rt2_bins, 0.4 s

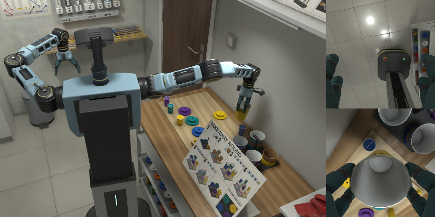R 100 -751 239, 0 0 -100, -77 63 0, 66, tips 19 -41 131, 19 41 131, -19 41 131, -19 -41 131. L 524 181 330, 0 0 -100, 0 -100 0, 112, tips 19 66 131, 19 -66 131, -19 -66 131, -19 66 131. Base. Camera -1057 -8 1207, 77 -19 -61, -23 -97 2

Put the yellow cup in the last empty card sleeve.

0 105 114 134 128 128 128 112 128 128 128 128 127 128 128 127 128 128 129 128 128 128 128 128 128 128 0 128 128 128 128 128 128 128 128 128 128 128 128 128 128 128
